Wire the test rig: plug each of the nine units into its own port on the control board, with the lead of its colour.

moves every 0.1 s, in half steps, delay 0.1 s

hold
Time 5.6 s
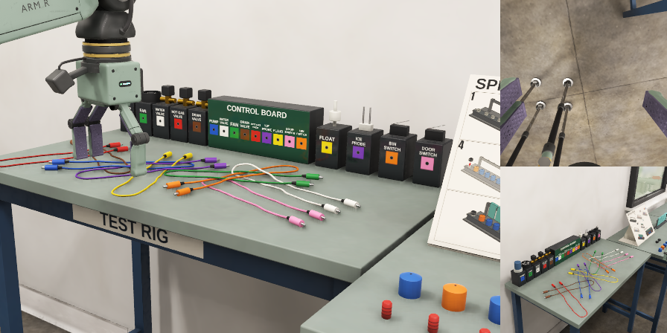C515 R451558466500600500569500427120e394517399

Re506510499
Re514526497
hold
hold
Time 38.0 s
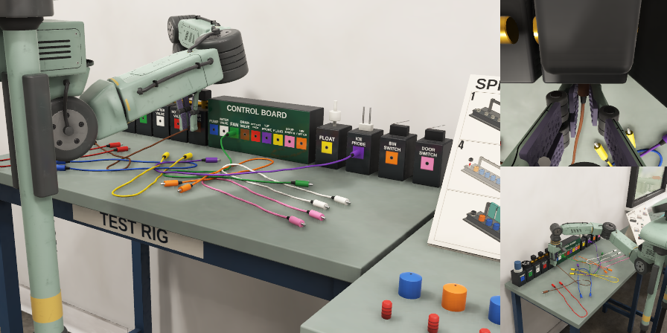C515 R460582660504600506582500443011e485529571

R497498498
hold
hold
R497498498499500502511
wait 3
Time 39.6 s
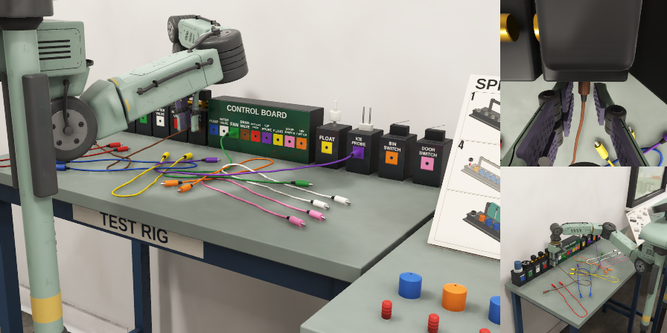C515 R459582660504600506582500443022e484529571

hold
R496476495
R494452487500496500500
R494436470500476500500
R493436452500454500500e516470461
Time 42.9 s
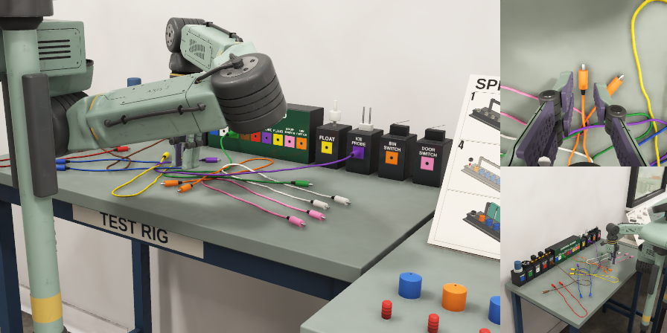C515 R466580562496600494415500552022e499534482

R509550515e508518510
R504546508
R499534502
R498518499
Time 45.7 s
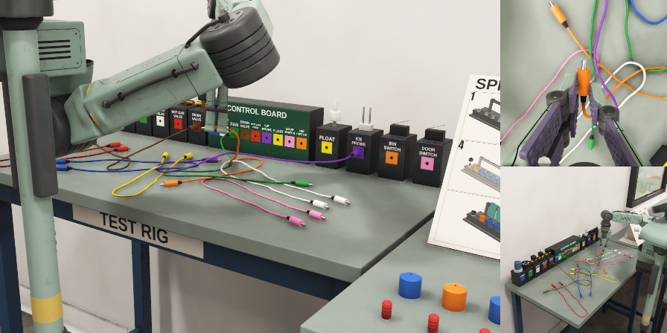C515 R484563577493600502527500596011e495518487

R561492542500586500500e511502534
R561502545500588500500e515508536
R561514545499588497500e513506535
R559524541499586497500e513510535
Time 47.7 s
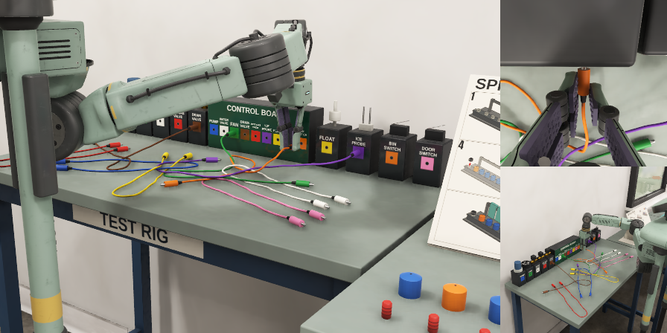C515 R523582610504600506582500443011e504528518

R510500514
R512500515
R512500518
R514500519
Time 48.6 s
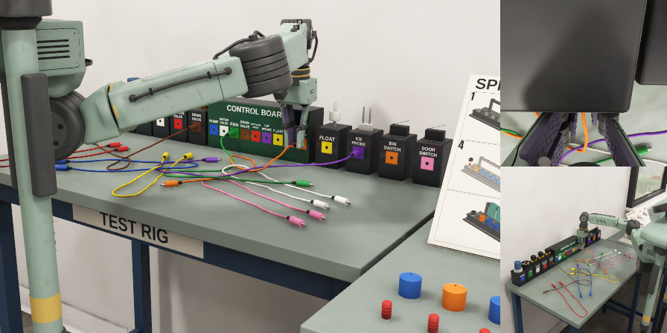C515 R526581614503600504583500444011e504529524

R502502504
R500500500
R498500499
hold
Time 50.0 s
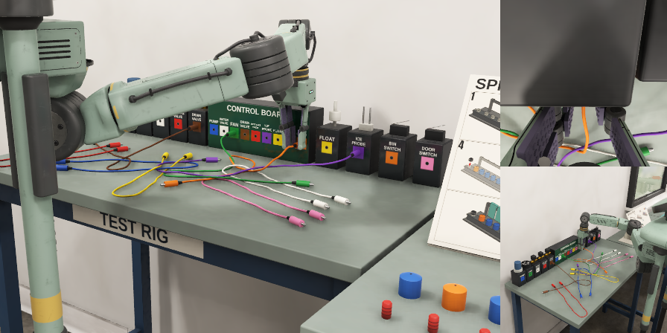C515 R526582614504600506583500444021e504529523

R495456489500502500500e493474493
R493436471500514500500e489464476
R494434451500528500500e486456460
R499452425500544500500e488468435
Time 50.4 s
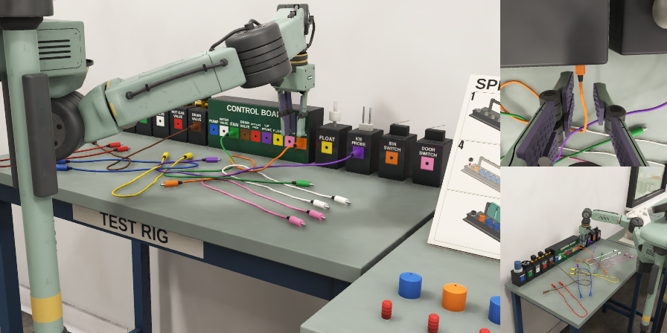C515 R525571609505600506578500437021e502523520

R502478406499556502500e494500415
R507498392499562502500e492510406
R509506388499562502500e482500404
R507508387499564502500e473492403
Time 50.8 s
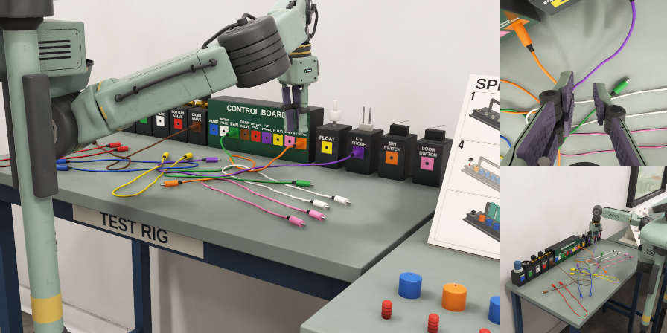C515 R526567589507600503546500411021e500521503

R508510386499566502500e466490406
R510510387499564502500e460488411
R509510388499562502500e464508416
R508508390499562502500e468524421
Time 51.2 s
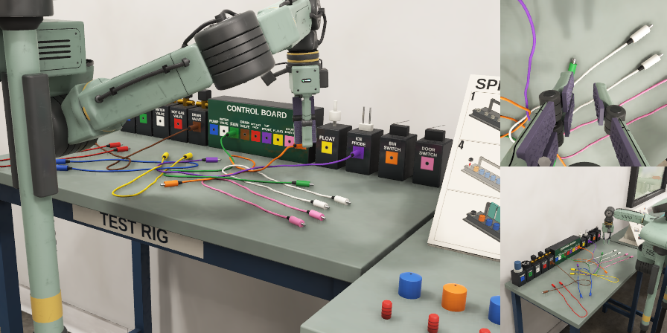C515 R528569564507600500498500400021e493518482

R508508393500562500500
R508510397500558500500
R507512402499556502500
R506520403499556502500
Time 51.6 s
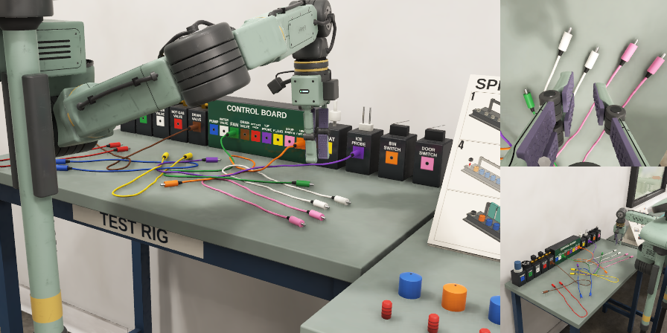C515 R530571540507600498454501411021e485522464

R506530408497554501500e455502451
R504536436497540501500e469502467
R502534468500522500500e487508484
R502522489500508500500
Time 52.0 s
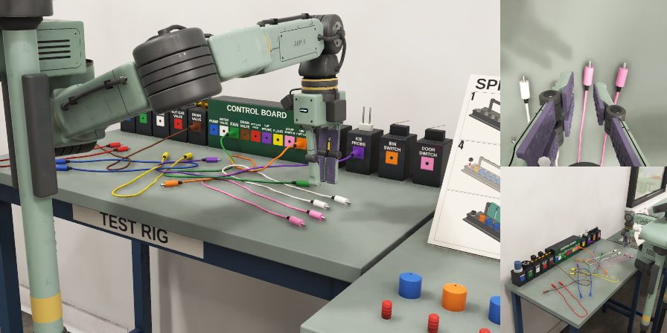C515 R531577524505600495427500432021e476523454

R502508497
hold
hold
R491510506500502500500
R485524512500506500500
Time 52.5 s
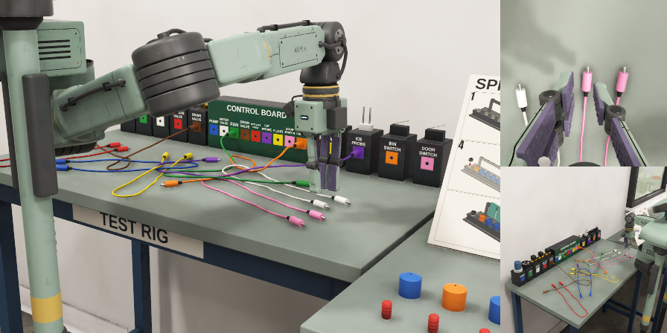C515 R531579523505600495425500434021e475524453

R481540514500508500500
R484552513500508500500
R491546506500506500500
R496536502e503510499
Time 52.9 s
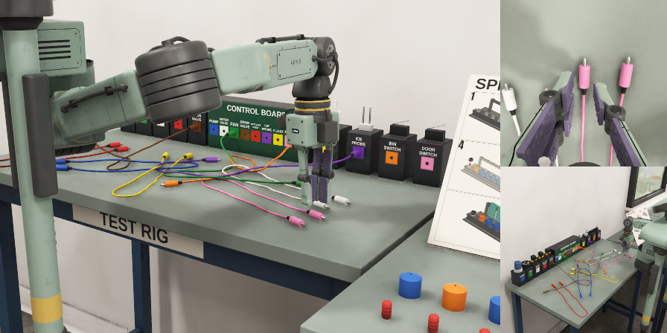C515 R528587525504600495422500438021e476527453

R500518500
hold
R500502500
hold
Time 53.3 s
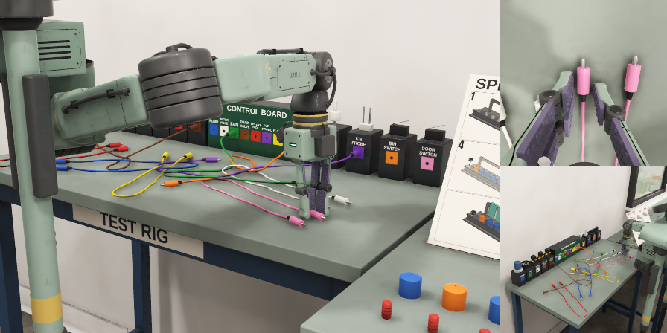C515 R527592526504600495421500439021e477528453

R500502500500500500479
hold
hold
hold
hold
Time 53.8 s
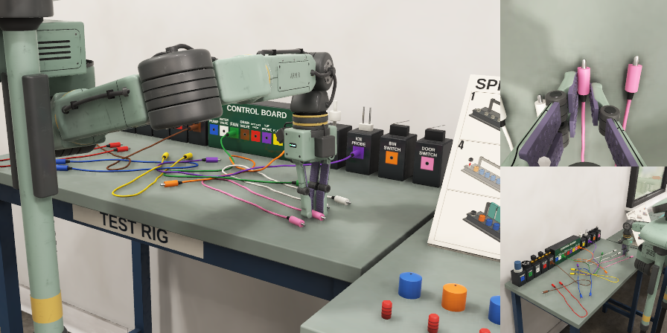C515 R527592526504600495421500439012e477528452

hold
hold
hold
hold
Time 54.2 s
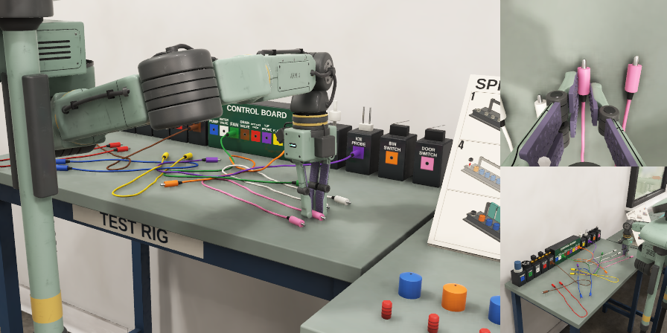C515 R527592526504600495421500439011e477528452

hold
R500476500
R499450502500494500500
R497424515500472500500
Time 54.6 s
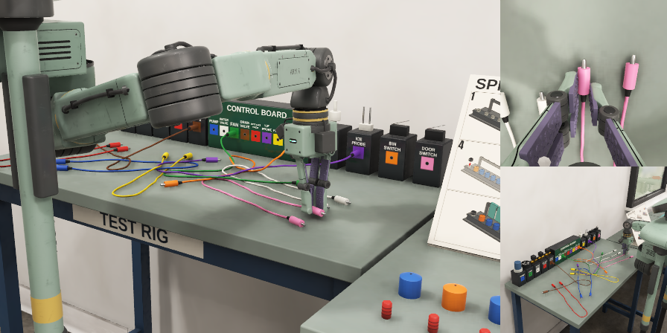C515 R527589526505600495421500438011e476528453

R495408533500452500500e507466522
R489414560499442502500e522466539
R484430586499438502500e538476551
R483450594498440499500e544486557
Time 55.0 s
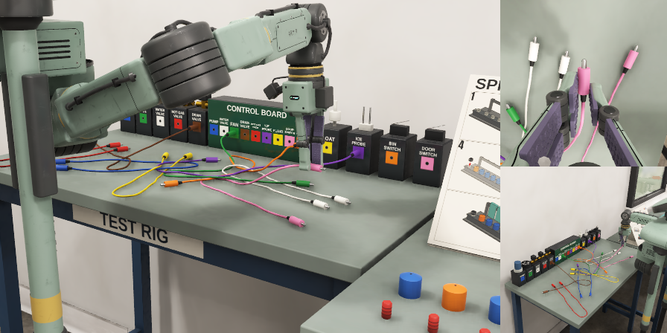C515 R525571535506600497449500414011e478521457

R481462598500440500500e545490563
R481472602500440500500e546496569
R480480614502436501500e551502579
R479494615500434500500e549506582
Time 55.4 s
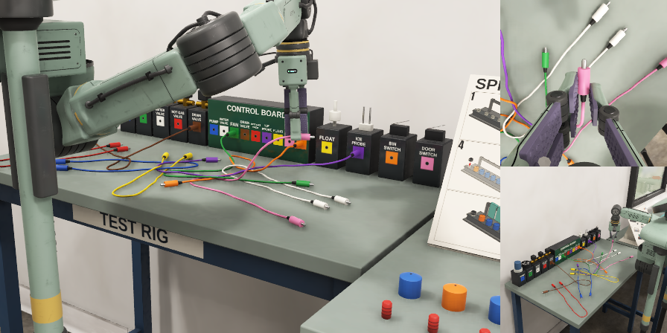C515 R521562558507600499494499400011e488519472

R477508614501436498500e545512585
R478522610503438499500e539520583
R481532602502440501500e535528581
R483540599503440499500e531532580
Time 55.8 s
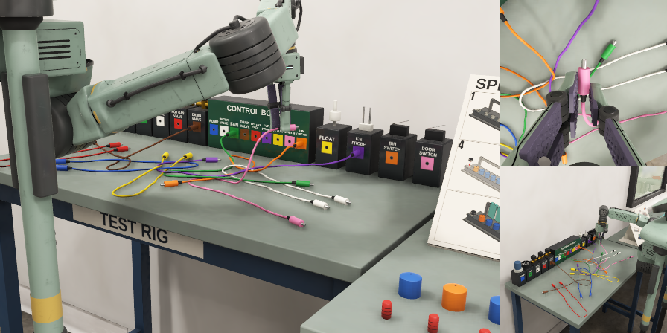C515 R516565583506600502541500409011e498521491

R484544600501440498500e527532582
R492552600501442498500e523538582
R499556595503446499500e517536583
R510548571503468499500
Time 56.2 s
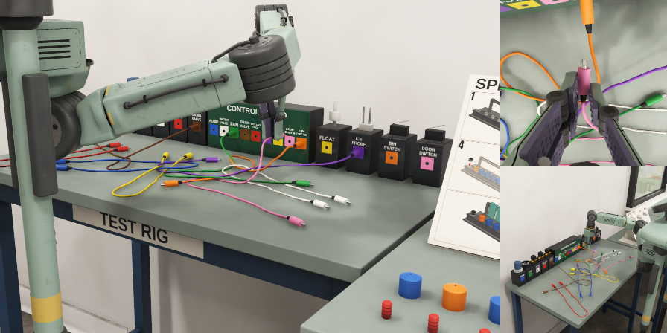C515 R513575604504600505577500436011e504528510

R516538544
R514520519501500498500
hold
hold
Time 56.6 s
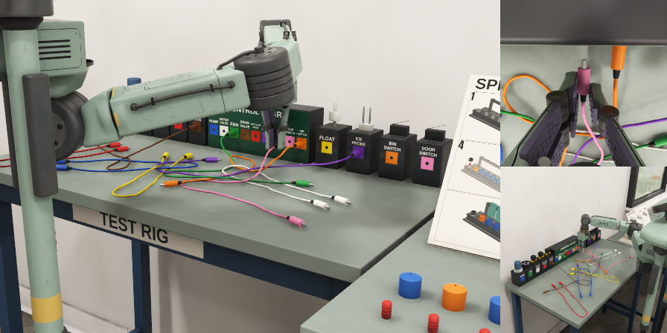C515 R515582613504600506583500444011e505533520

hold
R500500500
hold
R504500508
R512500515
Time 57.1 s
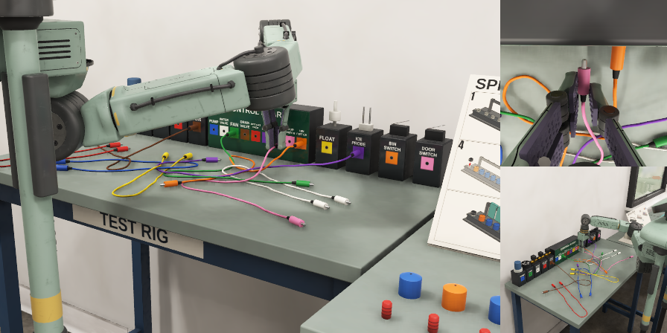C515 R515582613504600506582500443011e505533520

R513500516
R510500514
R510500514
R512500515
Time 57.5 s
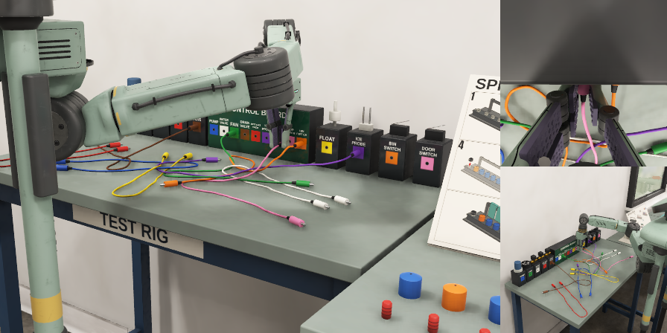C515 R517582617504600506582500443011e505534524

R512500518
R515502522
R514502519
hold
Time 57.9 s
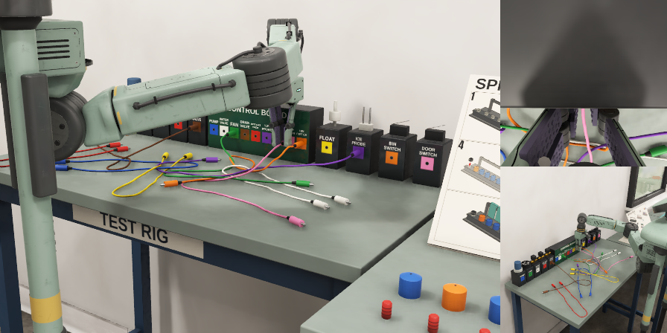C515 R519581619503600504583500444011e504534528

hold
R504502508
R502502504
R502502501
R500502500e500496493
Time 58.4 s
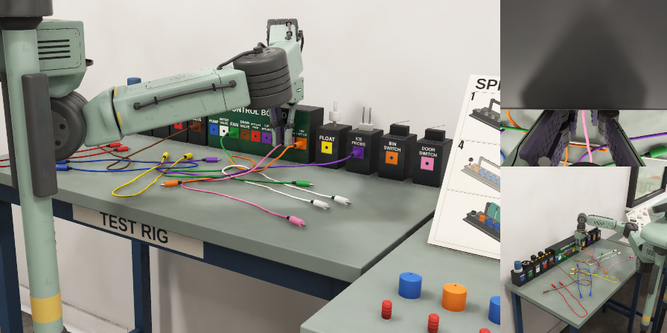C515 R519581619504600505583500444011e505534527

Re499494494
R500500500
hold
hold
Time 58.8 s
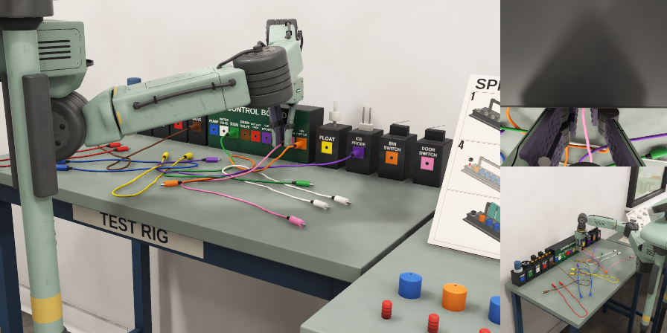C515 R519582619504600506583500444011e505533527

R500500500500500500511
hold
hold
hold
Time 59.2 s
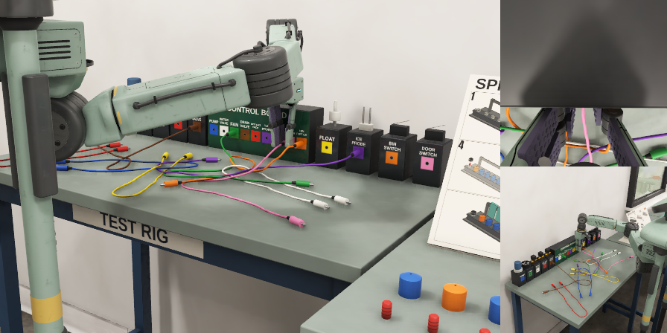C515 R519582619504600506583500444017e504533527

hold
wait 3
R496480495
R491458492
R477440492500498500500
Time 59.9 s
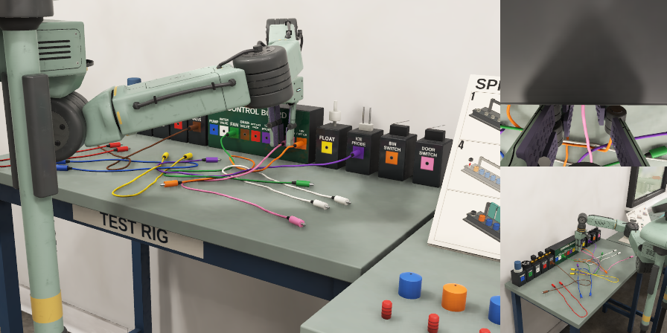C515 R519580618504600506583500444022e504533526

R456434497500494500500e490462501
R425454508500488500500e491468506
R400482521499484502500e493484517
R388502529499482502500e494494527
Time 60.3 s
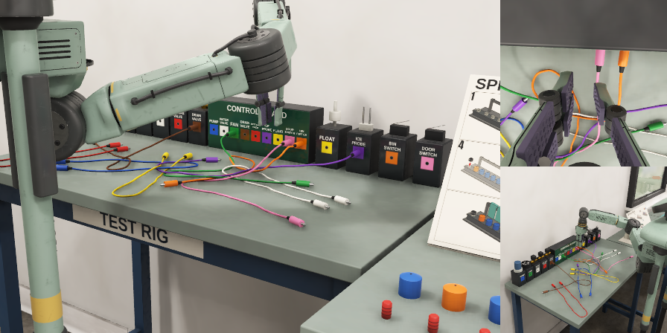C515 R509568618504600506585500448022e503526526

R385510532500482500500e493496536
R383514533500482500500e492498545
R385518532499482502500e490500548
R392526529499484502500e489504550
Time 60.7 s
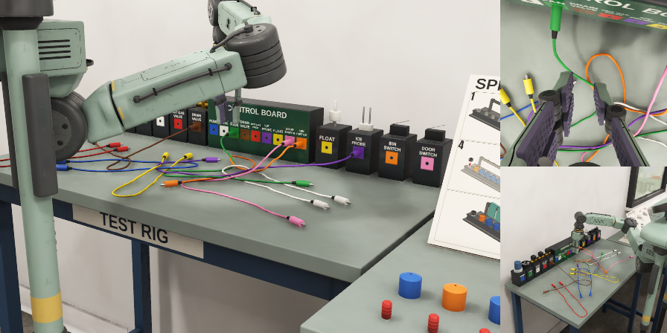C515 R483569624504600507592499460022e501525534

R401534526501484503500e490510548
R436538518502488501500
R467538510
R489524502499498502500
